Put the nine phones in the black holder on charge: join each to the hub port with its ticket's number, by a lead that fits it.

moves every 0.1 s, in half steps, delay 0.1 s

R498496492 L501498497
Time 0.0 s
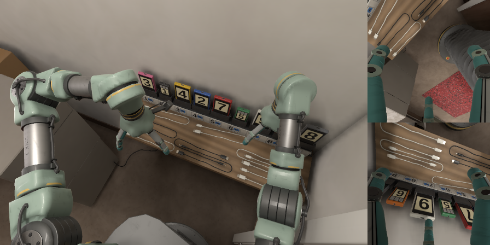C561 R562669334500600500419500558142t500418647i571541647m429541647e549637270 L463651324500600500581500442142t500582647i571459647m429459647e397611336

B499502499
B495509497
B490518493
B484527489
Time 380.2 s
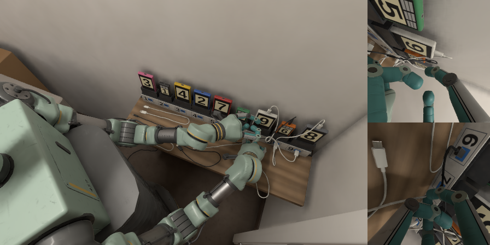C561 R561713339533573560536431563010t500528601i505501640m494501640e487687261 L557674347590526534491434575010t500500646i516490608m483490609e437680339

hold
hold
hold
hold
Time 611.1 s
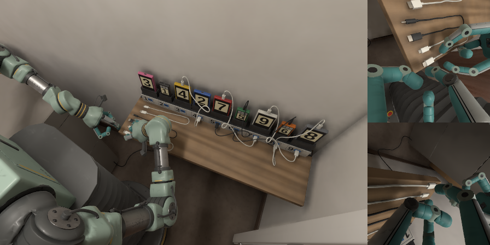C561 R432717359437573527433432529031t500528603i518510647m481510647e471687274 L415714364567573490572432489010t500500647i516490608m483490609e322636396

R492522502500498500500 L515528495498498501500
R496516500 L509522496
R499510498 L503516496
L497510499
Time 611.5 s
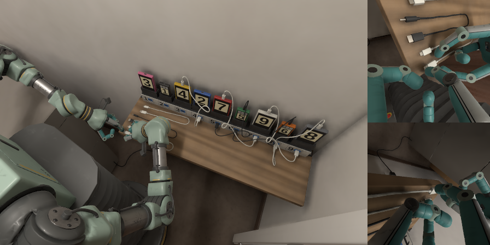C561 R430721359437573526433432528031t500528603i518510647m481510647e469688274 L418719364567573490573432490010t500500647i516490608m483490609e325639395

L496508500
L496506500
hold
hold
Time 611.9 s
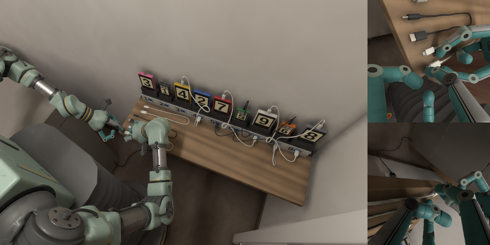C561 R430722359437573526433432528031t500528603i518510647m481510647e469688274 L417721364567573490573432490010t500501647i516490608m483490609e324640395

Lt500499500
L499500498
Lt500498500
hold
Lt500498499
Ri491495498m508496499 Lt500498499
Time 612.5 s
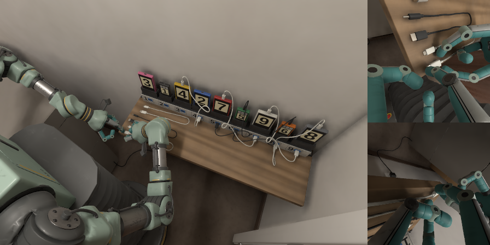C561 R430722359437573526433432528031t500528603i518510647m481510647e469688274 L417720364567573490573432490010t500501648i516490608m483490609e324639395

Ri488493494m512493494
Ri488493494m512493494 Lt500498499
Ri488493493m512493493
Ri489494492m511494492
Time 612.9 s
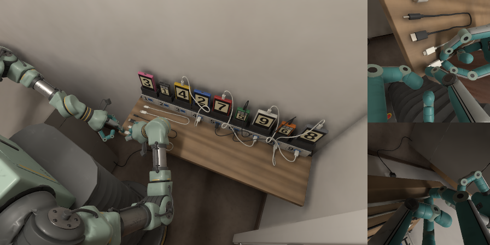C561 R430722359437573526433432528014t500528603i508503642m492504642e469688274 L417721364567573490573432490010t500500647i516490608m483490609e324639395

Ri488494492m511494492 Lt500498499
Rt500500497i488496492m512495492
Ri486499492m513498492 Lt500501500
Rm515501492
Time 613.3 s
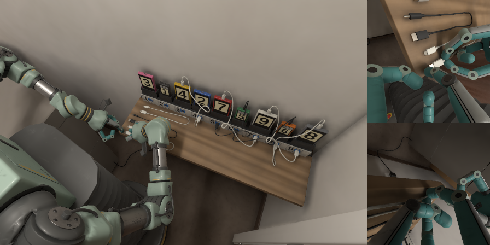C561 R430722359437573526433432528012t500528601i507500641m492500640e469688274 L417721364567573490573432490011t500499646i516490608m483490609e324640395

Rm516502492
hold
hold
Rt500500501i485498491m515500491 L497494499
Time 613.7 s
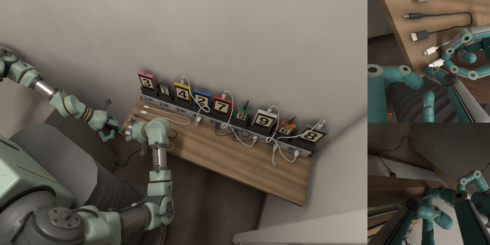C561 R430722359437573526433432528012t500528600i507501641m493501641e469688274 L417721364567573490573432490010t500500646i516490608m483490609e324640395

Rt500500502 L495490498
R499496498t500500501 L487482500
R500494500 L479472499
R501488502 L470458501
